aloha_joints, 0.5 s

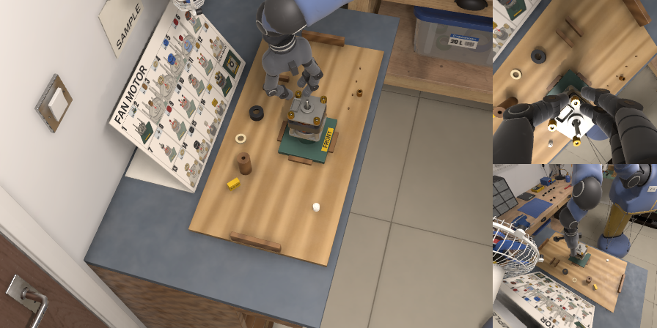R joints -14 134 -18 98 -58 40 -74, 537 -785 162, -14 0 -99, -99 2 14, 18, tips 0 -21 176, 15 19 178, -15 20 178. Torso joints 574. Base. Camera 862 11 1330, -11 -49 -87, -92 37 -10
[-0.241, 2.347, -0.314, 1.705, -1.005, 0.704, -1.295, 0.12, 0.000, -0.021, 0.176, 0.015, 0.019, 0.178, -0.015, 0.020, 0.178, 0.574, 0.000, 0.000, 0.000]

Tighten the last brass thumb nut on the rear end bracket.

[-0.248, 2.371, -0.330, 1.722, -0.966, 0.687, -1.436, 0.05, 0.000, -0.016, 0.177, 0.015, 0.012, 0.178, -0.015, 0.015, 0.178, 0.574, 0.000, 0.000, 0.000]
